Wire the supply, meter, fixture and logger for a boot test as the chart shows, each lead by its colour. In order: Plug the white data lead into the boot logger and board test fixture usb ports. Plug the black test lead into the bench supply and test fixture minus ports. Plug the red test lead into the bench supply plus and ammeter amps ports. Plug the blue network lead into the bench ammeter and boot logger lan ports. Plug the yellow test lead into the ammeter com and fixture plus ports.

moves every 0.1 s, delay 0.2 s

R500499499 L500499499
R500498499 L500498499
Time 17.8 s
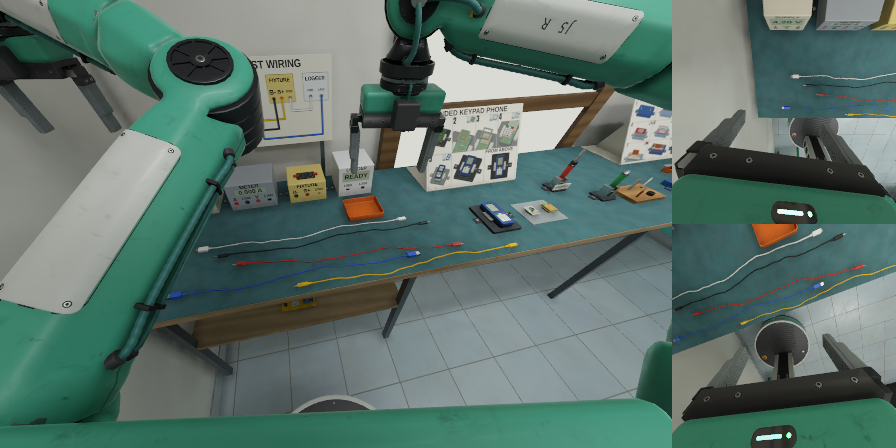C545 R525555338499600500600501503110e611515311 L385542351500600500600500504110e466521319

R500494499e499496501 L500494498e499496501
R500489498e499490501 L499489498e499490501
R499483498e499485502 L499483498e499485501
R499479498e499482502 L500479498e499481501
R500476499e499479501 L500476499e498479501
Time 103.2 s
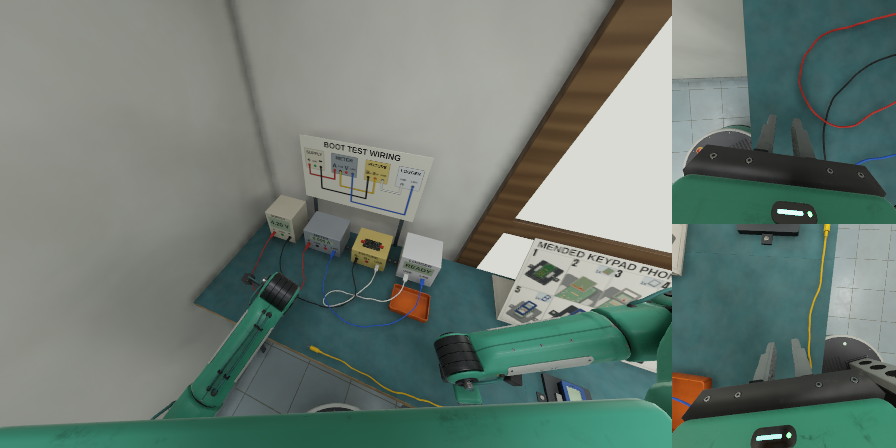C545 R585674276542590493482501402023e647589280 L446675328464591521551500586023e416656243

R501499485500508500500 L490500489500491500500e511503487
R500499492 L495500494e510502493
hold
hold
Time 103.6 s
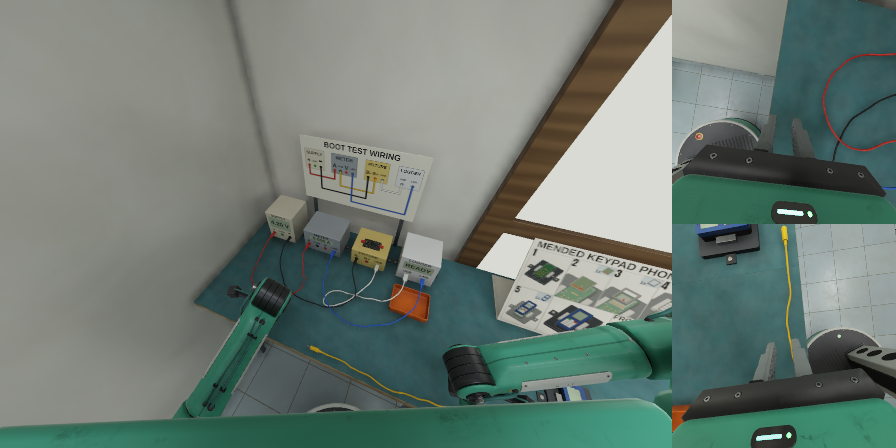C545 R586674268540591486466501406023e649590277 L441675322461591515535500594023e420657237

hold
B499497500
B495488499
R500500499 B489475498
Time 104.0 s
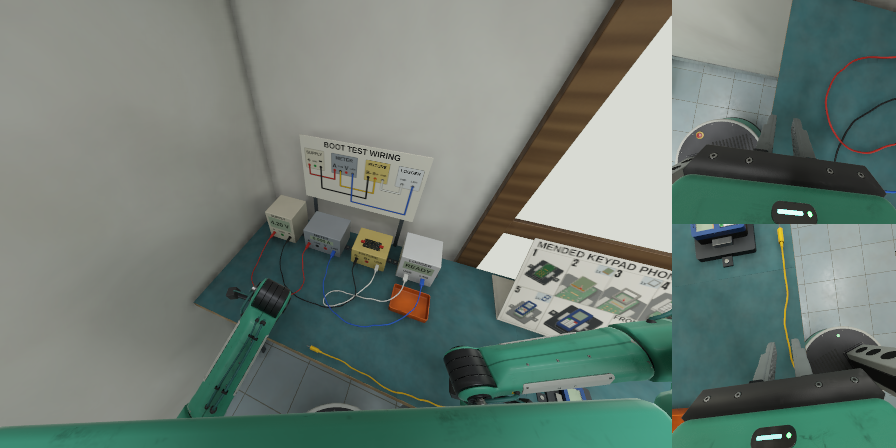C545 R586674267540591486466500406023e649590277 L441675321461591515535500594023e420657237

B483463498
R505501497500501501500 L504497497 B479453497
B476447496
R501500500500500500500 B476445496
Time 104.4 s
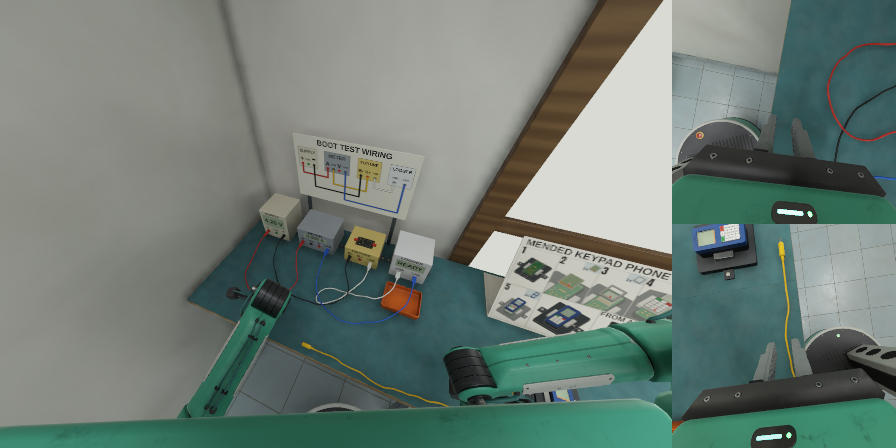C545 R587674267540590486466500406023e653589274 L441675321461591515535500594023e424657235

B476447496
B478451497
B482460497
B488471498
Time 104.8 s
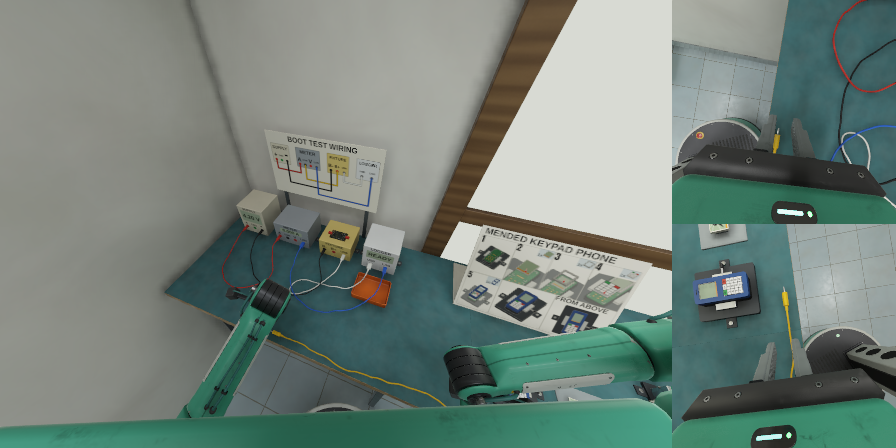C545 R586675268540591486466500406023e651589276 L440675321460591515535500594023e421657236

R496498500 B493484499
hold
hold
hold
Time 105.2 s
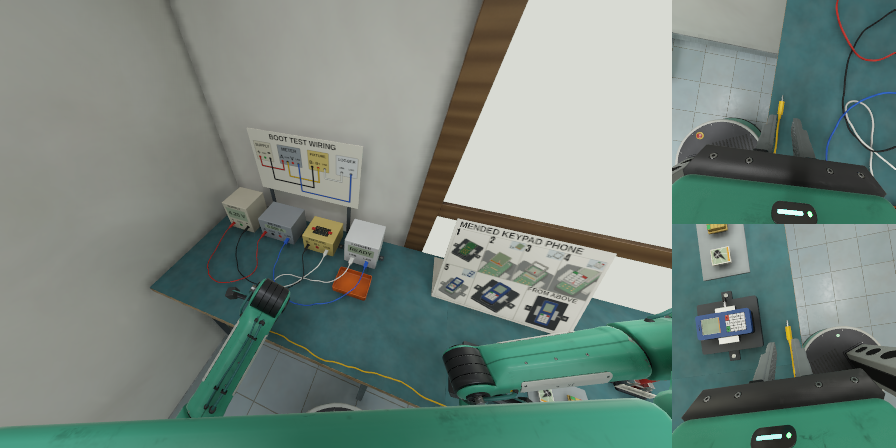C544 R585675268540591486466500406023e647590278 L439675322460591515535500594023e417657238

hold
hold
R500504498 L499504499
R497509498 L496510499
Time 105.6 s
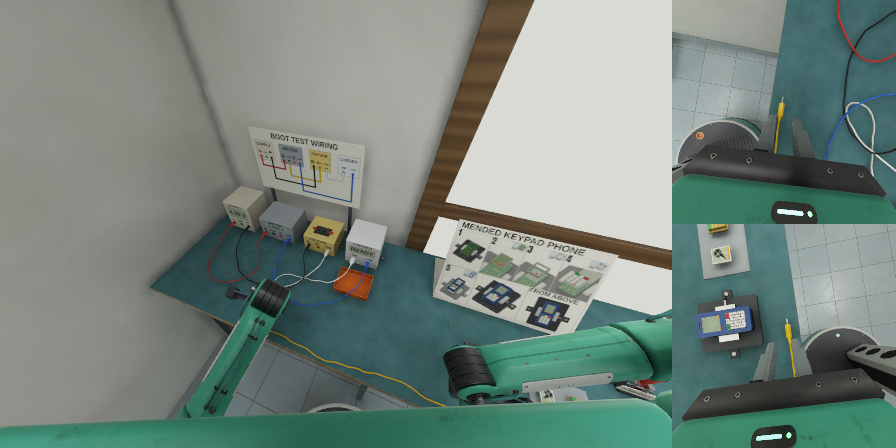C545 R586674268540590486466500406023e649590277 L440675321461591515535500594023e420657237

R497515497500501500500 L495516498
R498518496 L496519498
R499516495500501500500 L497516498
R499510497 L498509498
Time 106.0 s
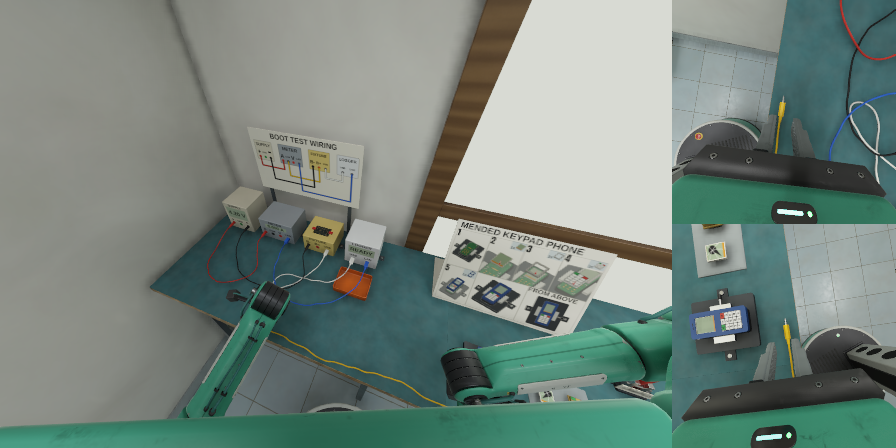C545 R586679267540590485465500406023e647593277 L439680321461591515535500594023e419657234

R498505498501501500500 L498505499
R498502499 L498503499
R499500499 L499501499
hold
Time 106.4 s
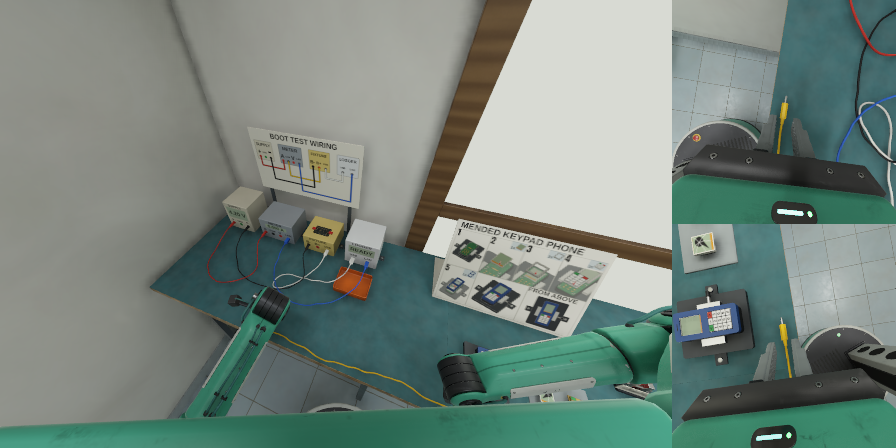C545 R585684266540590485464500407023e646595278 L438684321461591515535500594023e418657233

hold
R503505498 L497505500
R507511497 L494511501
R510516495 L492517502500499500500
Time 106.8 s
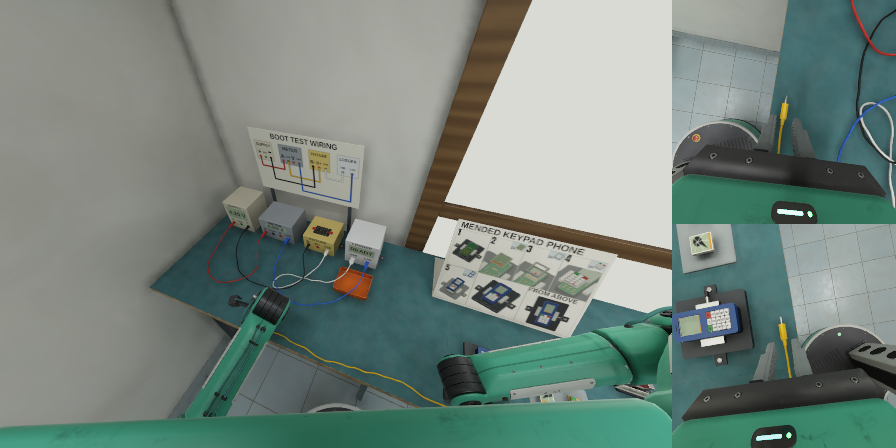C545 R586685266540591485464501407023e646595277 L438685321461591515535500594023e418657233

R510518495 L491519502e494499499
R507515496 L494516501
R503511498 L496511500
R500506499 L498505500
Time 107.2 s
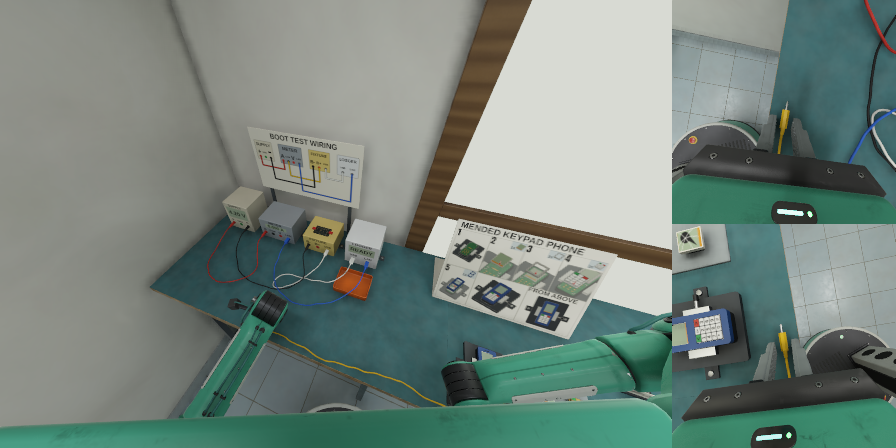C545 R590692264540590485464501407023e647596275 L435693322460591514534500594023e417657232

hold
R500503499 L499503500500500500497
R500503499500500500478 L499503500500500500477
hold
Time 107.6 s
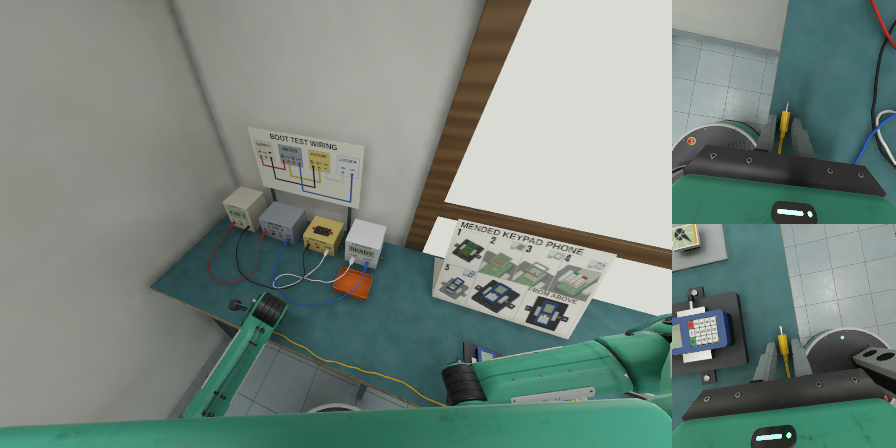C544 R590693265540590485464500407022e647596276 L435694323460591514534500594022e417657232

hold
hold
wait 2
R501493501 L499496501
R498483502 L499488501501501500500
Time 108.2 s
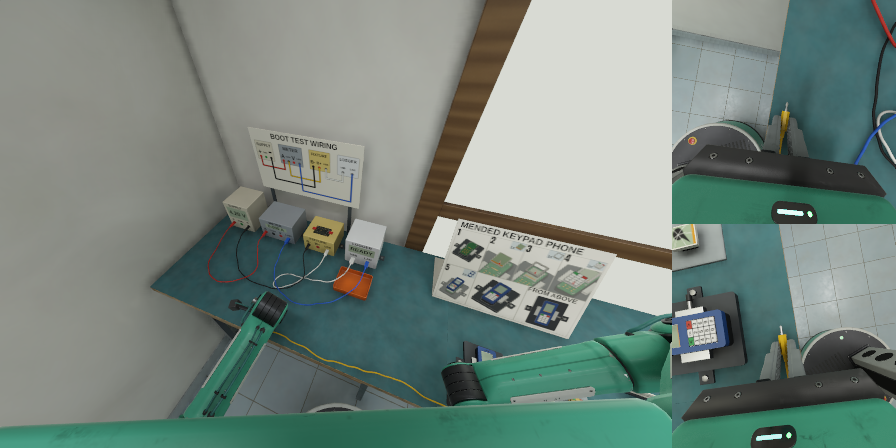C544 R590693265540590485464500407010e647596276 L435694323460591514534501594011e417657233

R486472504500496500500e498494510 L498475504501503500500
R473468508500491500500 L498469508500506500500
R460473514500487499500 L497473518500510500500
R453481519500485499500 L496481526500513500500
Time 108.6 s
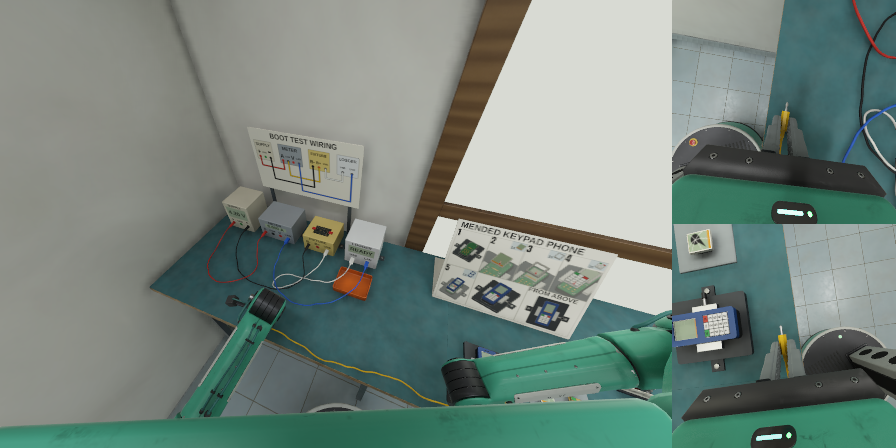C545 R584683267540591488470500405010e645595279 L435685324461591517539500592011e415656235

R450485523500484500500 L496485529500515500500
R450487526500484500500 L496487529500516500500e484493524
R452489528500484500500e451510544 L496489527500516500500e483492522
R453491531500484500500e447496549 L496490526501515499500e485492521
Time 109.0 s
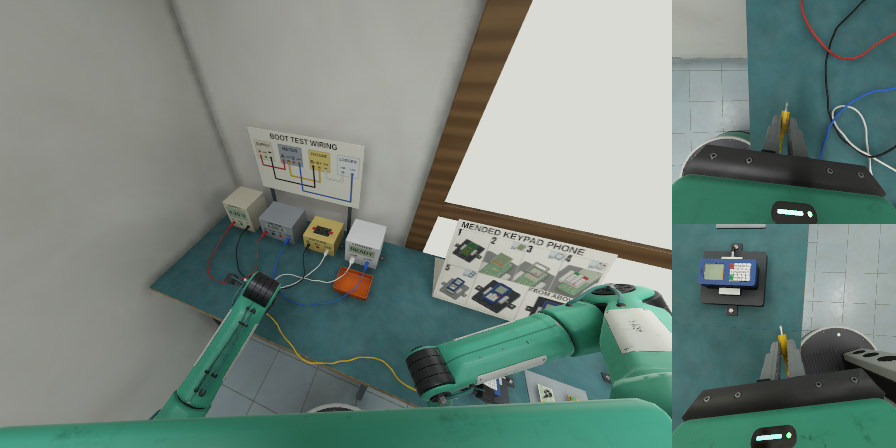C545 R565676276542591497493500400010e628604296 L433678336465591524557501582011e410654244

R456493534500484500500e450489545 L496492527501515499500
R458495536500484500500e456490534 L496494527500516500500
R460497539500485501500 L496495526500516500500
R462498541501485501500 L496496525501516500500
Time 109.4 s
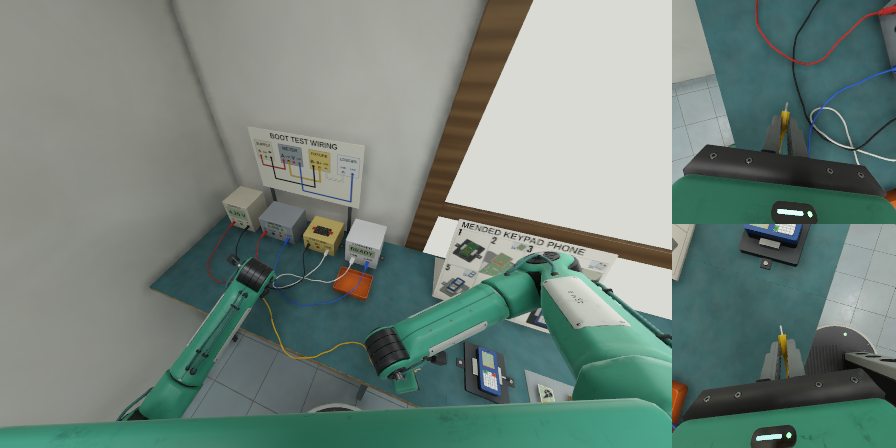C545 R546673291542590507517500401010e607602314 L432675348472591531575500566011e404650253

R463500542501485501500 L496497524501516500500
R463500543500485500500 L496499524501515500500
R464500543500485500500 L495500524500515500500
R464501543501485501500 L496500524500516500500
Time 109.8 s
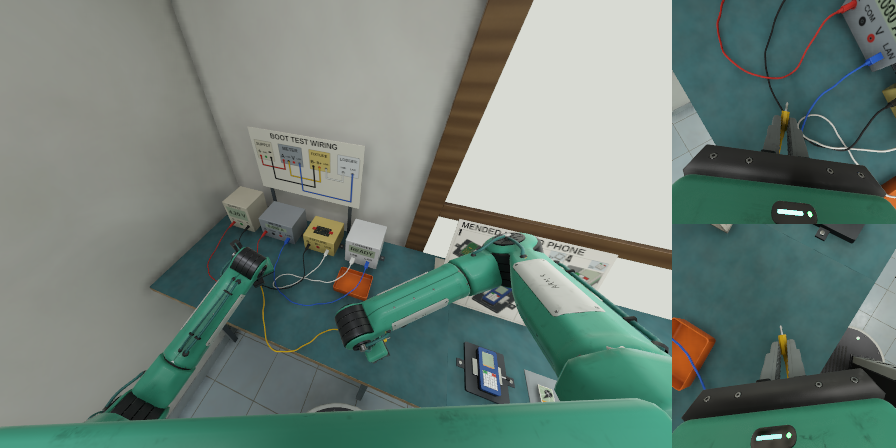C545 R530673309540590516538500407010e593597323 L430674359480591537588500548011e399647259

R465501543501485501500 L496500524501516500500
R465500544500485500500 L496500524501516500500
R465500544500485500500 L496500523500516500500
R465501543500485501500 L496500523500515500500
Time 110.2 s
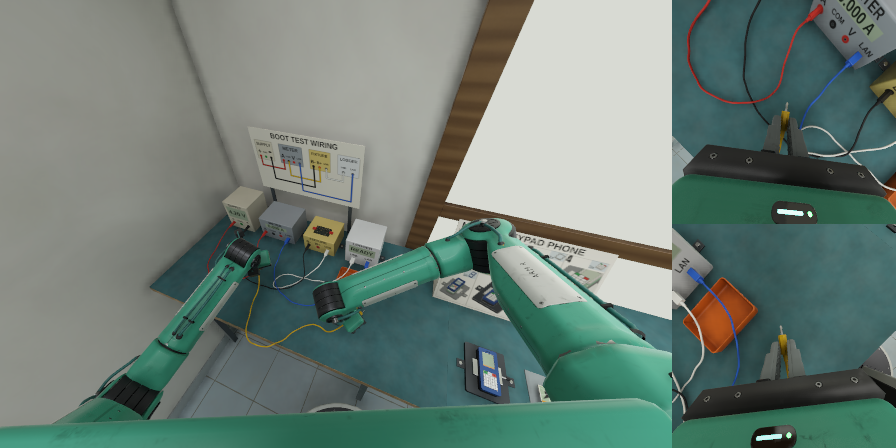C545 R514674328535590524557500418010e580592328 L428675370489591541597500525011e395642265

R464501543501485501500 L496500524501515499500
R465501543501485501500 L496500524501516499500
R465500543501485501500 L496500524500516500500
R465500543500485501500 L496500524500515501500
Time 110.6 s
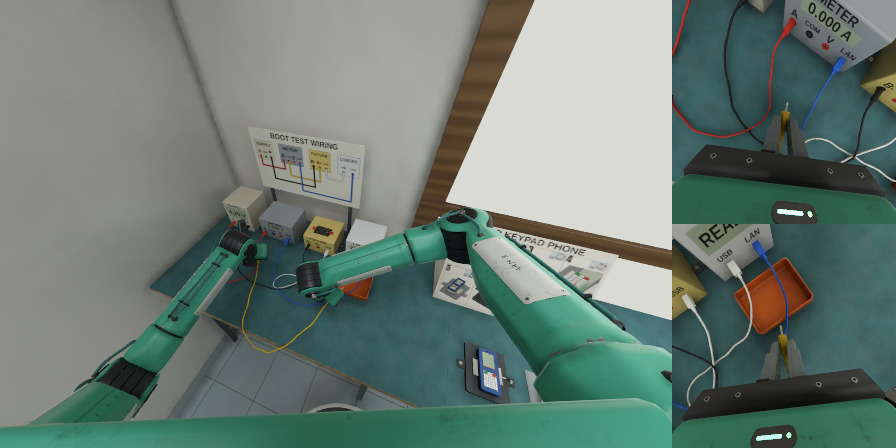C545 R499675347529590531574500433010e568589330 L426676380499591542600500502011e392638271

R465501543500485501500 L497501525501516500500
R467501543501485501500e471505497 L498502526501515500500
R470504544501486501500e470510495 L500507530500514500500
R475510546500488501500e468511493 L504513535500513500500
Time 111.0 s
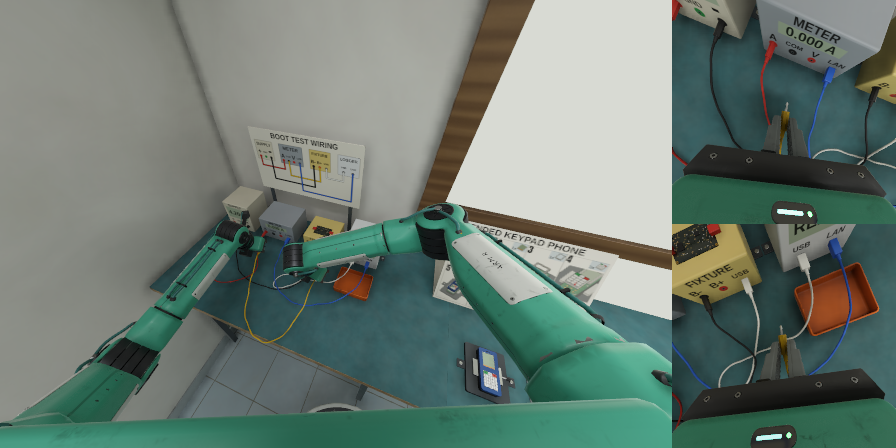C545 R484675366521591537587500451010e555588330 L424677391509591541598500479011e393633280

R486516545501491501500e473514491 L507517533501509500500
R495519542501493501500 L508517528501505501500
R502518529 L507512519
R504511516501498500500 L505506510500501501500
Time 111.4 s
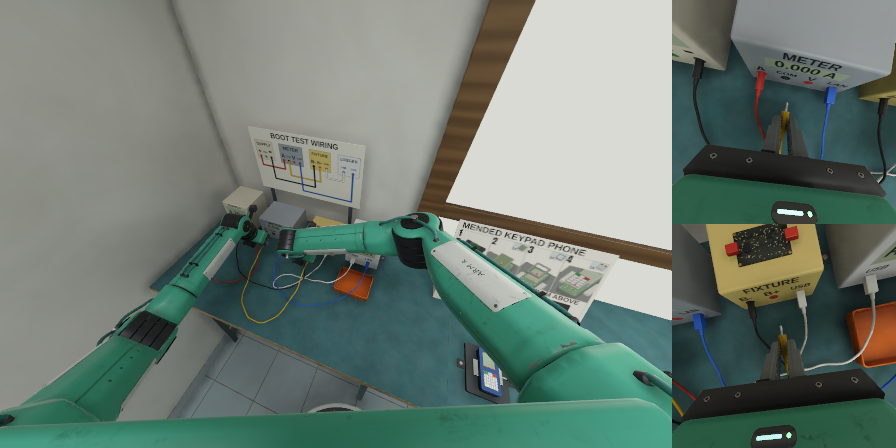C545 R476682385515591539593500464010e544593326 L426684405515591539594499465011e401628292

R504507506 L503503504
R503503503 L502501502
R502501501
R502500500
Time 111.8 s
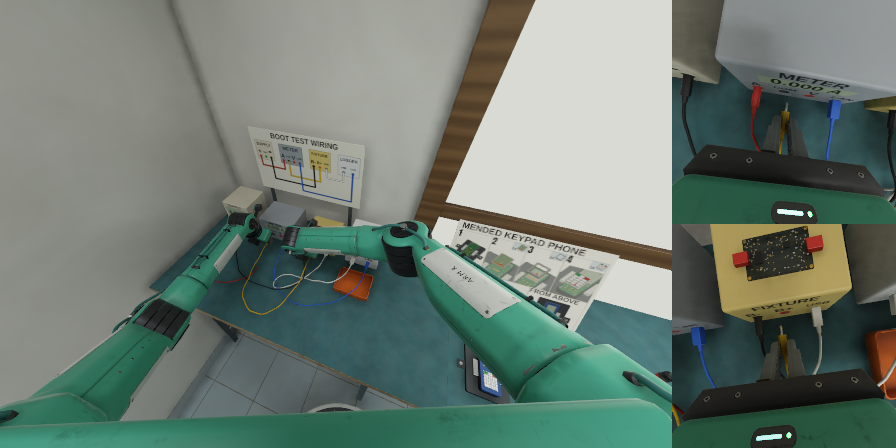C545 R477685391515590540594500465010e541595325 L427687409515591539594500465011e404627296

hold
hold
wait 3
R503499498 L502498498
hold
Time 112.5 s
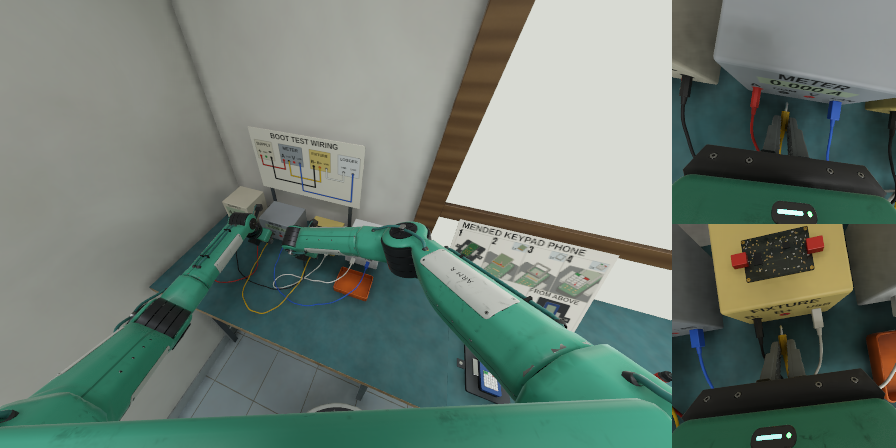C545 R477686391515590540594500465010e540595325 L427687409515591539594500465011e405627296

hold
hold
R505500502 L499499504501500500500
R509501505 L498500508501499499500
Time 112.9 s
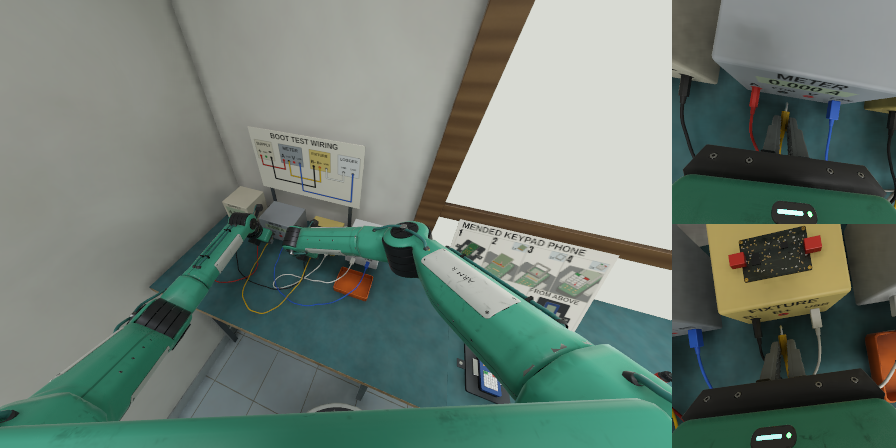C545 R478686391515590540594500465010e541595325 L428687409515591539594500465011e405627296

R511501507 L500499509501499499500
R509500506 L502498508
R506499505 L502498506
R504499505 L503498505
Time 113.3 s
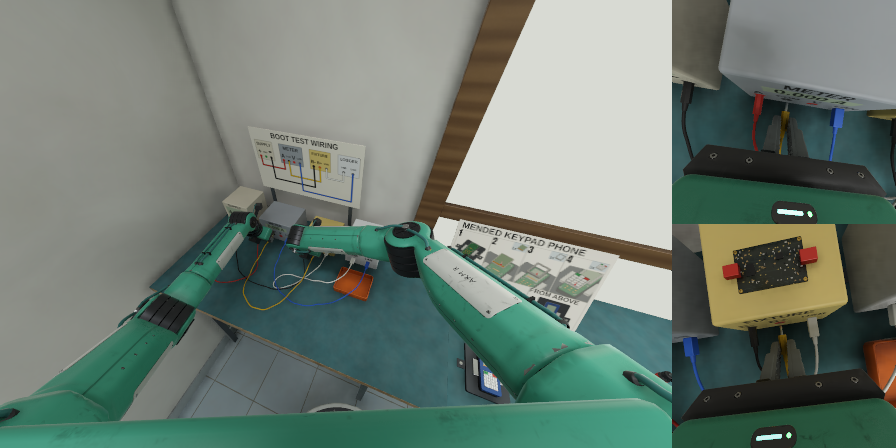C545 R481687394515590540594500465010e542596325 L427687413515590540594499465011e407625298

R504499508 L504499507
R506499511 L505500509
R508499515 L505499510
R509501513 L505499510
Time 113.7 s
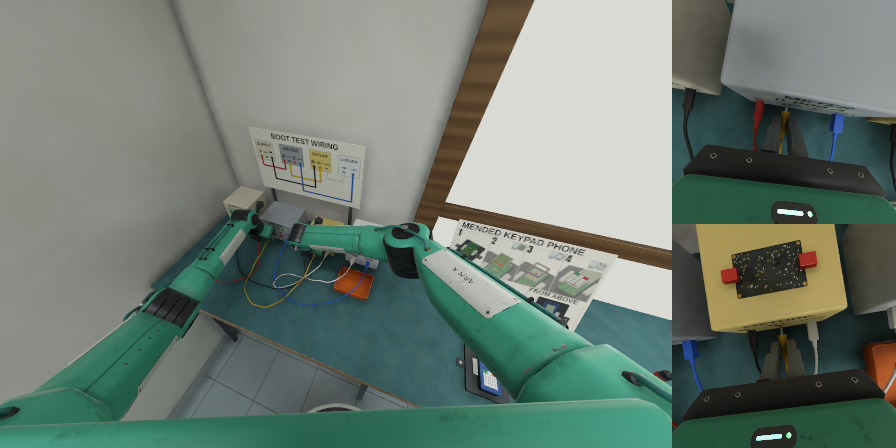C545 R482686396514591539594500465010e542596326 L428687416515590540594499465011e410623303

R508501513 L506500512
R509501515 L506500512
R508501513 L506499512
hold
